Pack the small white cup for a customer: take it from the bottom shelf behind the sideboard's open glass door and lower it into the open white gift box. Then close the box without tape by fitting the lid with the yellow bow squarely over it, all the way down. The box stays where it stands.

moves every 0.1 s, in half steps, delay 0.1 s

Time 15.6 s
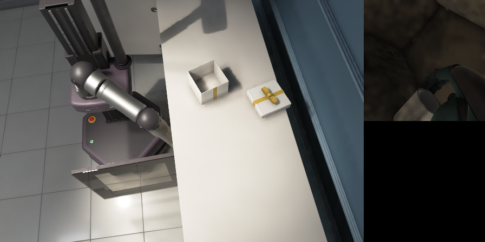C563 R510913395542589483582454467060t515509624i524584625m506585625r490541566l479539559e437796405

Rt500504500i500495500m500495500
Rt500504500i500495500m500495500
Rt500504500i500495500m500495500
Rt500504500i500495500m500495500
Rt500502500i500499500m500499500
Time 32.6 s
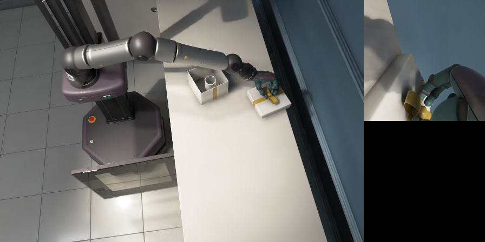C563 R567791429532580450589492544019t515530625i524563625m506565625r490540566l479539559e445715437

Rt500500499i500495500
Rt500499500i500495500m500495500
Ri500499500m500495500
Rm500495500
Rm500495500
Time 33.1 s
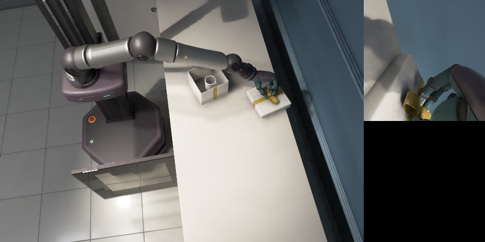C563 R567791429532580450589491544015t515529625i524559626m506558626r490540566l479539559e445715437

Rt501508498i499495499m500498499r500500499
Rt501515496i499492498m500496497r500500497l500500498
Rt502520494i499491497m500494496
Rt501516495i499493497r500500497l501500497
R496490502m499494497r500500497
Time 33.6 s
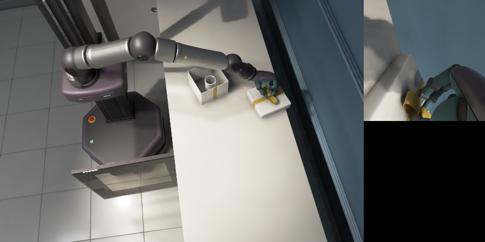C563 R567791429532580450589491544011t515531624i524557625m507557625r490540563l479539557e445715437

R492472504500504500500i498493497r500500497l501501497
R484454508500510503500r500500497
R473442517501520506500t501511497i499494498m500495498r500500497l500500498
R461438523500530510500r500501497l500500498
R450432530501540513500
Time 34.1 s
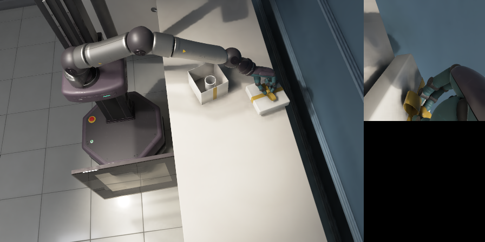C563 R564784431525582448593494536012t515531624i524557625m506558625r490540559l479540553e443709441

R445426531501546513500t501513496i499493498m500494497l500501498
R440428530501548513500t502515495i498492497m499493496r499501499
R438436527500548510500t502517495i498491497m499492496l500501499
R438444524500548507500r500501499l500501499
R440454520496550505500m500493497r500501499
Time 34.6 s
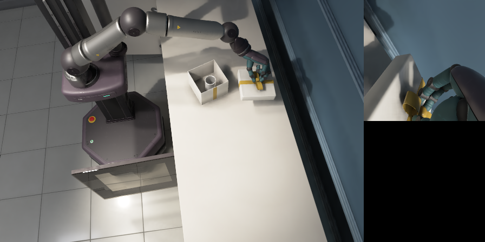C563 R551770436501583444600501504011t515531624i524557625m506557625r490541557l478541551e438700454

R440460518496550502500r500502499
R439468515496550499500
R438472514496548499500
R439476512495548496500
R440482510495548496500
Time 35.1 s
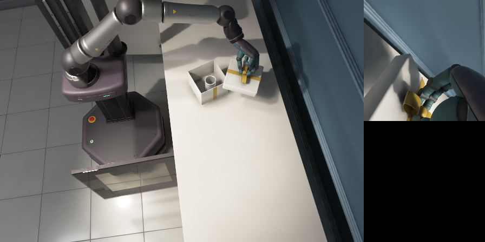C563 R538763440481582446595501469011t515531624i524557625m506558625r490543556l478541551e435697464

R440484508494550495500
R440486508494550495500
R438486507494548495500
R438488507494548495500
R434492509494548495500
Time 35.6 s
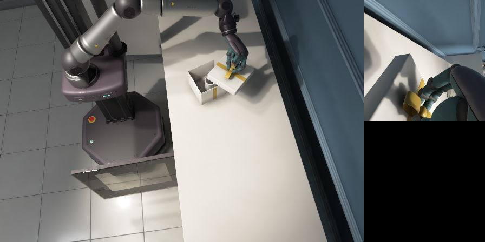C563 R525760441467581451578495438011t515531624i524557625m506558625r490543556l478541551e433697470

R428494509495548496500
R423500513497544498500
R421506513497540498500e490490507
R427512515498532499500
R438512514500526500500
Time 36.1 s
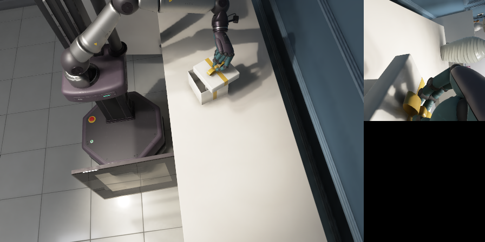C563 R510761445455581461556491417011t515531624i524557625m506558625r490543556l478541551e431695473

R456510510500516500500
Rt502514495i498492497m499494497
Rt502511497i499494498m499495498
hold
hold
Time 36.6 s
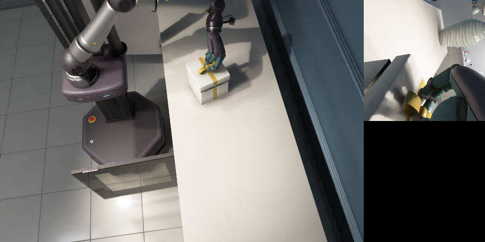C563 R504762446453581465550491414012t515531624i524557625m506558625r490543556l478541551e429693473

hold
R497498498
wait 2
R500498497500502500500
hold
R498500499
hold
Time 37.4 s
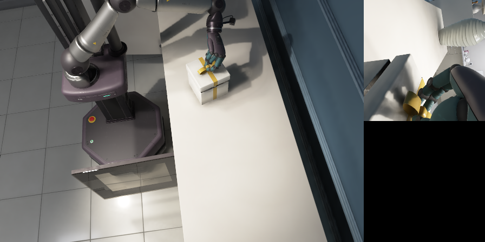C563 R504762446452580465549491413012t515531624i524557625m506558625r490543556l478541551e429693473

hold
R496506499501498498500
R496514499504498495500
R496522499
R497524498
R498524499
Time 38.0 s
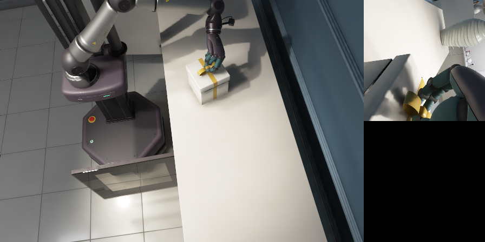C563 R504765446454582466550492414012t515531624i524557625m506558625r490543556l478541551e429693473

R498524499
R497526500
R497528500
R497530500
R498528499
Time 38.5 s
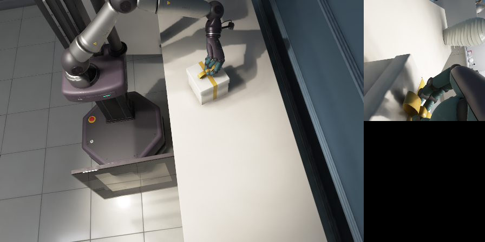C563 R504771446454582466550492414012t515531624i524557625m506558625r490543556l478541551e430695474

hold
R498508499
hold
Rt501513496i498493497
Rt501514496
Ri499492497
Rt501507498i500496499m500497499
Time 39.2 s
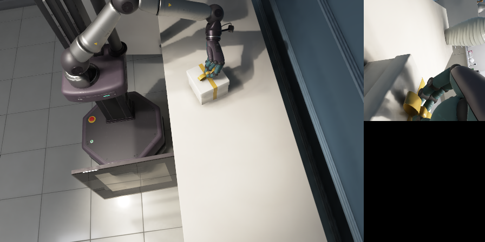C563 R504774446454582466550492414013t515530624i524557626m506558625r490543556l478541551e431696474

Rt501500500i500500501m500499500
Rt500498500i500502500m500502500
Rt500496500i500505500m500504500
Rt500490500i500511500m500513500r500499502l500499501
Rt500487500i500517500m500516500r500497503l500498505
Rt500492500i500519499r500499505
Rt500497500i500512499r500499503
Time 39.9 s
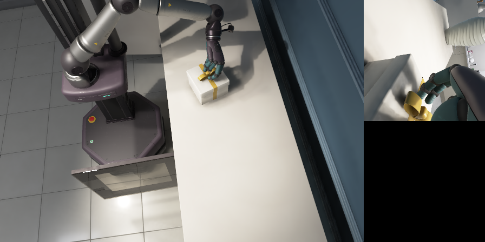C563 R504774446454582466550492414042t515517624i524575625m506574625r490541559l478539555e431696474

Ri500502500r500500502l501500502
Ri500497501r500500502
R498488499r500500502l501500502
R500470500r500500502l500500502
R498448503r500500502
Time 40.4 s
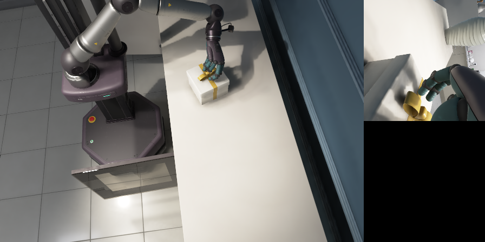C563 R504772446454582466550492414044t515517624i524576626m506576625r490541563l479539558e431695474

R489434504r500500502l500500502e483476485
R470428503r500500502e469460477
R444426501e453442473
R424430499r500499501e441432466
R416436500e434434469
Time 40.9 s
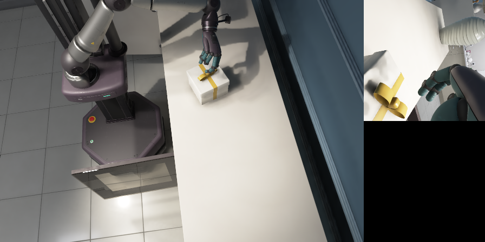C563 R497758446454582466550492414044t515517624i523576626m506576625r490541566l478539560e423685470

R423446500
R438458499
R457470501e467474483
Re487488488
hold
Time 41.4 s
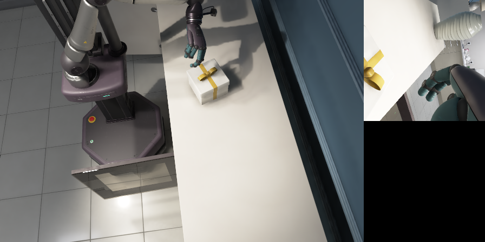C563 R485750447454582466550492414044t515517624i523576626m506576625r490540566l479539560e412677465

R497498498
hold
hold
hold
hold
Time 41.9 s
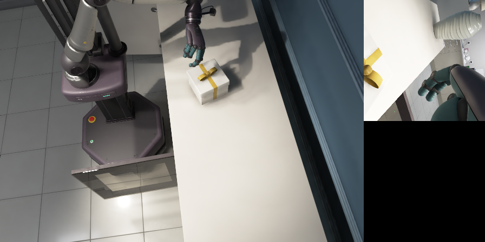C563 R485750446454582466550492414044t515517624i523576626m506576625r490540566l479539560e412676465

hold
hold
hold
hold
hold
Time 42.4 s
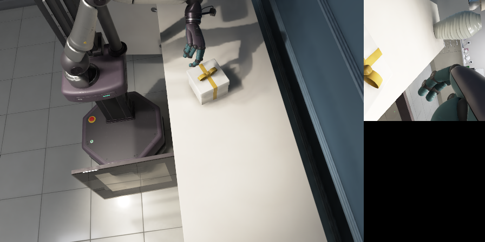C563 R485750446454582466550492414044t515517624i523576626m506576625r490540566l479539560e412677465

done
